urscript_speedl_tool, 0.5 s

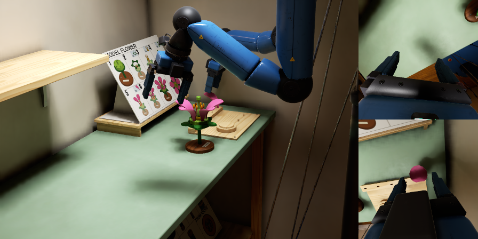R 118 561 1954, -24 96 11, 45 1 89, 70. L -59 387 1278, -32 94 11, 91 28 30, 94. Base. Camera 665, -1 34 94, 100 4 0

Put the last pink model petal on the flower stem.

speedl(in_tool([-0.001, -0.001, 0.058, -0.01, -0.01, 0.00]), a=5) # right
rq_move(65) # right
speedl(in_tool([0.000, 0.000, 0.000, 0.00, 0.00, 0.00]), a=5) # left
rq_move(0) # left
set_base([0.000, 0.000, 0.000])
